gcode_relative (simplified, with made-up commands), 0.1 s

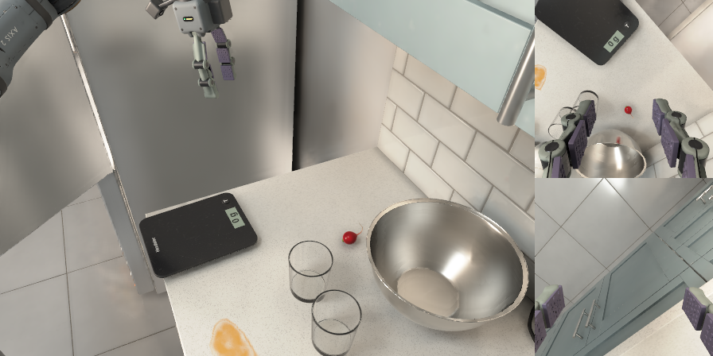R 640 -215 106, 0 0 -100, 0 100 0, 106. L 414 480 336, 18 0 -98, -1 100 0, 56. Camera 752 -109 707, -29 68 -67, 93 38 -1

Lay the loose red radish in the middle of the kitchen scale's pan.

T1 G91 G1 X0.7 Y-0.4 Z-0.5
T2 G91 G1 X14.1 Y3.6 Z-18.8 A0.2 B-1.8 C0.3 S56.4
